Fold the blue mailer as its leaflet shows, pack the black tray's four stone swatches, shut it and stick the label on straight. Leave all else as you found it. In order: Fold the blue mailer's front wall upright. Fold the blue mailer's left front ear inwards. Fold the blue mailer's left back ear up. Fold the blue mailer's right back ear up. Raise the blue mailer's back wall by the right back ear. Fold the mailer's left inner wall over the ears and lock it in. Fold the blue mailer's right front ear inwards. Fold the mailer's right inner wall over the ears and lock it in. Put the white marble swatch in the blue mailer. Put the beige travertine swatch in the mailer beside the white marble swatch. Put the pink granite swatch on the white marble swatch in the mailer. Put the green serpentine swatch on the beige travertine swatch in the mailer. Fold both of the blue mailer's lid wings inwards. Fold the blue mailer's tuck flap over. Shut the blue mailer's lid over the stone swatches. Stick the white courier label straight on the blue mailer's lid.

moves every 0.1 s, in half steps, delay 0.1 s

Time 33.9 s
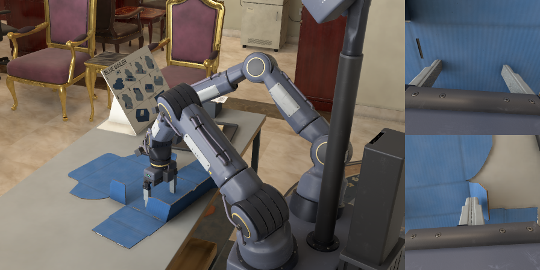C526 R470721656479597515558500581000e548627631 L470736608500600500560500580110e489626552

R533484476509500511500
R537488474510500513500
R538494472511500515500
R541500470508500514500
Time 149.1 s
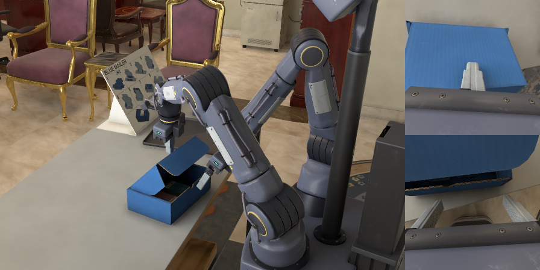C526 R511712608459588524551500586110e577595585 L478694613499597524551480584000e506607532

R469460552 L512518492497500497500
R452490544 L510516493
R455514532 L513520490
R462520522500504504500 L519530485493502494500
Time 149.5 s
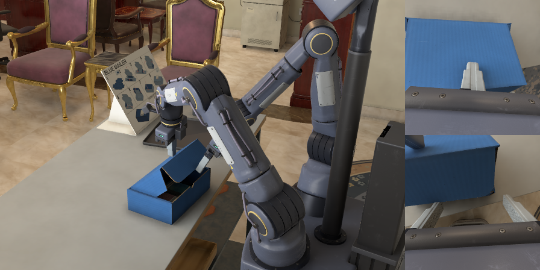C526 R508705617458587525550499587110e582593596 L479695613499597524550480584000e506607532

R470520516498506505500 L522536486
R476514509496506506500 L520540486491502495500
R485512505 L520540486
R491510500494504505500 L518538487494500496500
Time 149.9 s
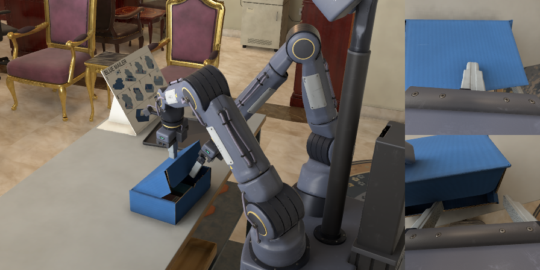C526 R503711620460588526550497587110e572596595 L481698612501598522551481584000e506608532

R499516498 L510526493497500497500
R499516498496502502500 L506518495
R499510498 L503510497
R499502498500502500500
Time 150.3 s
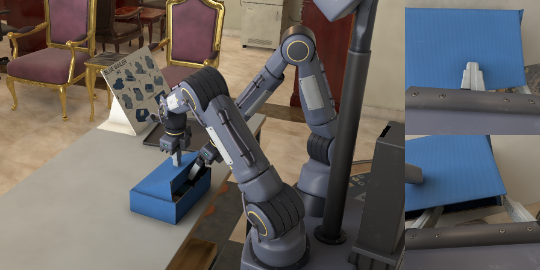C526 R502714621459588524551500586110e569598595 L484704610503598519550482584000e505609534

hold
hold
R516496497 L504510498498490501500
R534490498 L508520498496482502500
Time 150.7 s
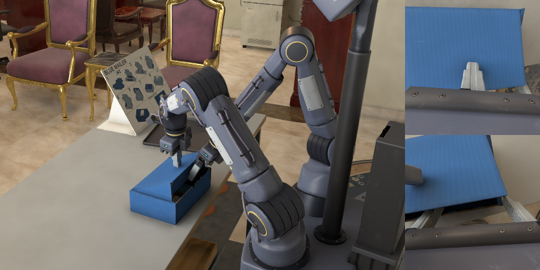C526 R502715621460588524551500586110e568598595 L484704610503598519550482584000e505609534

R556478507 L510528498493486503500
R564472524499500498500 L510530498488494503500
R551478538495498489500 L510534498484498503500
R529484548489496481500 L508534498484500503500
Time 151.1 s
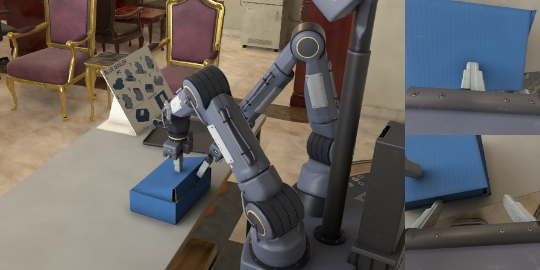C526 R511711622460588524551500586110e578594597 L485709609500599514543487589000e507609538

R513486553487494475500 L506534499486502504500
R513486551486494474500 L505532497490500502500
R513486551486494474500 L504526498495500503500
R512488550486494474500 L504520498e491512509
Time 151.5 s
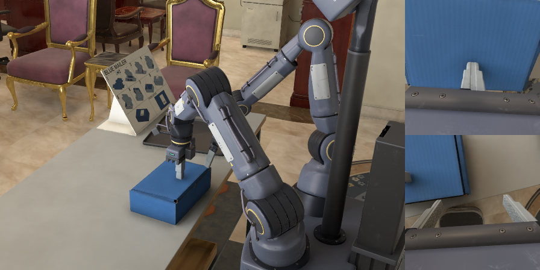C526 R516708633474595515548499588110e585596617 L487716609498600504543497590000e508612545

R512488550486494474500 L502514499
R510488546487494475500 L502512499
R507492530491496484500
R503498512497498495500 L502514499
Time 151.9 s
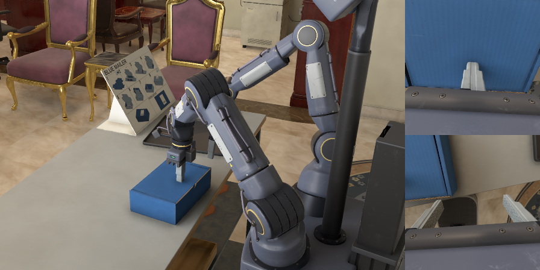C526 R518706643491600504545500590110e582599625 L487718609497600503544498590000e507614546

hold
hold
hold
hold
L500482487
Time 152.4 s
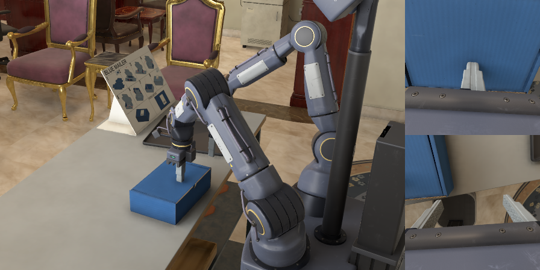C526 R518706645494600503544500590110e581599625 L487718609497600503544499590000e507614546

L497454469
L488446440501500502500
L481464412500500504500
L476478399
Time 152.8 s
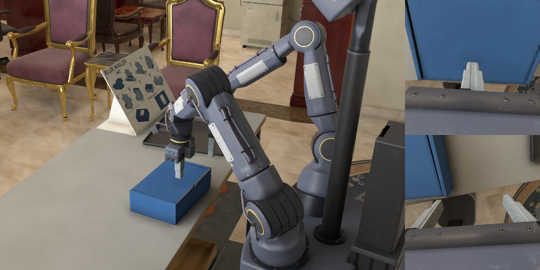C526 R518706645494600503544500590110e582599625 L486711604497600503544499590000e508609539

L475480397
L476478394499500503500
L479480402500500504500
L489486437
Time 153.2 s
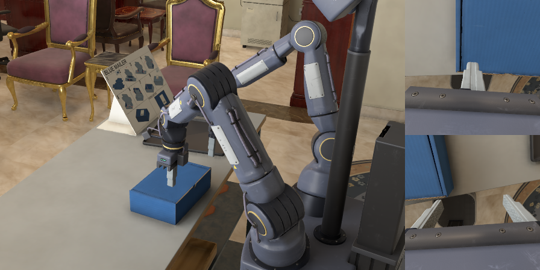C526 R518706645494600503544500590110e582599625 L480707583495600503544499590000e510603523

L495494476
hold
hold
hold
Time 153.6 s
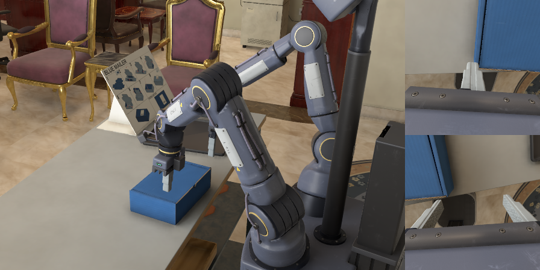C526 R518706645494600503544500590110e581599625 L479705575493600503544500590000e512601517

B499494499
B498484498
B496472497
B495461495
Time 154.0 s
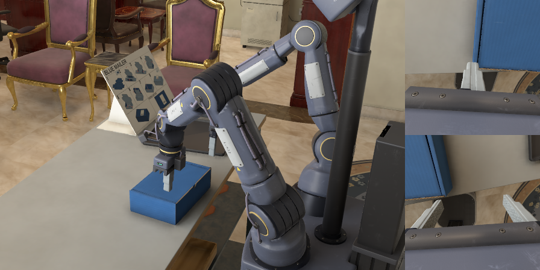C526 R519705646494600503544500590110e583599627 L480705577494600503544500590000e514601519

B493451493
B492443492
B491436492
B491432491
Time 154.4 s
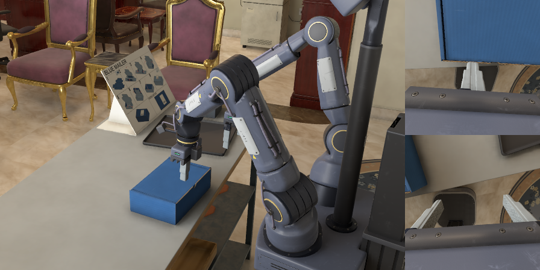C526 R533706663494600503546500589110e597599642 L493705594494600503545500589000e525601535

B491430491
L502500499 B491430491
B491434491
B491440492
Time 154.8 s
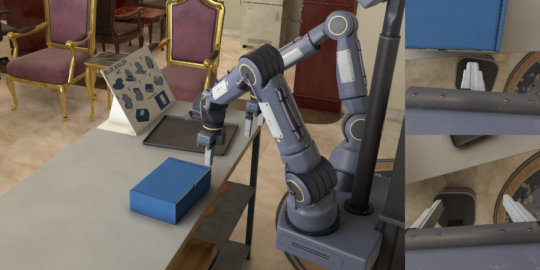C526 R554706687494600503548500588110e617599665 L512705619494600503548500588000e542601559

B492446493
B494454494
B495464495
B497476497
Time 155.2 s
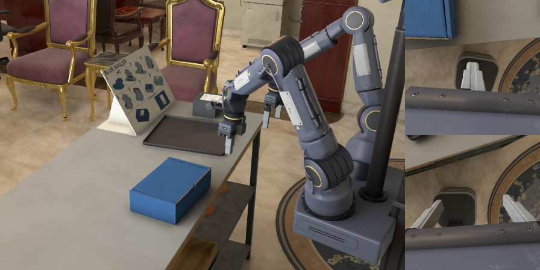C526 R570706704494600503549500587110e634599682 L526705636494600503549500587000e557601578

B498487498
hold
hold
R501498497
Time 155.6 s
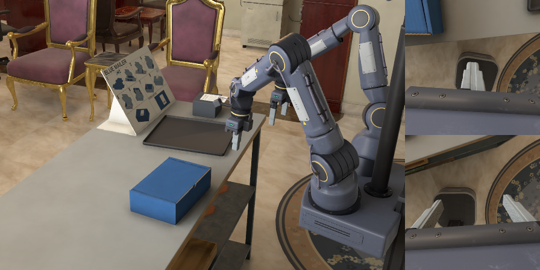C526 R577706711494600503550500586110e639599687 L533705644494600503550500587000e561601583

hold
hold
hold
hold
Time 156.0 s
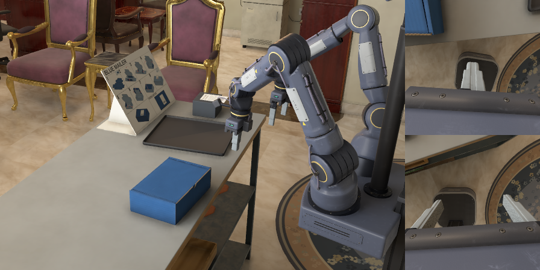C526 R577706711494600504550500586110e639599687 L532705644494600503550500587000e561601583

R490496527506486504460
R478496557510470508460
R472496572512462512460
R473494572514464511460
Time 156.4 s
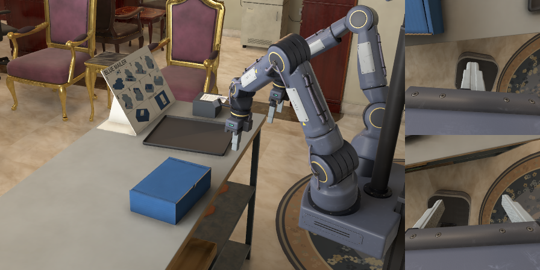C526 R574705718490599507538498592098e638600688 L532705644494600504550500587000e561601583

R473492570515464513460
R472494568514464511460
R471494571514462511460
R472494572514462511469
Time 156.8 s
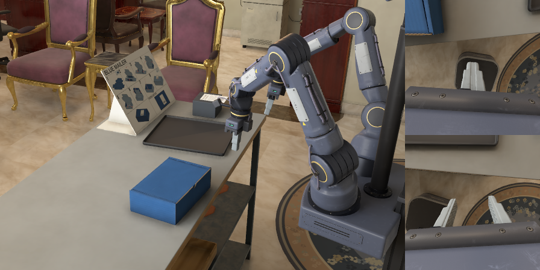C526 R568704732479597512514491599050e638603694 L532705644494600504550500587000e561601583

R473494570515464513500
R474494569515464513500
R473492570514464511500
R473492570514462511500
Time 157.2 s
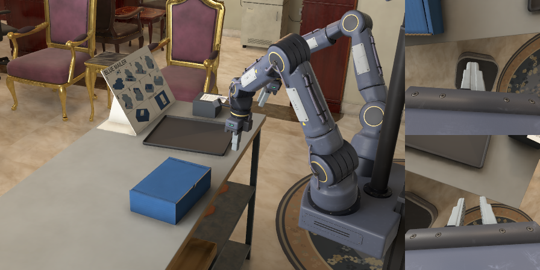C526 R562703747468594514489481598026e638607702 L532705644494600504550500587000e561601583

R471492571514462511500
R474494569514464511500
R474494567512464512500
R473492570513462514500
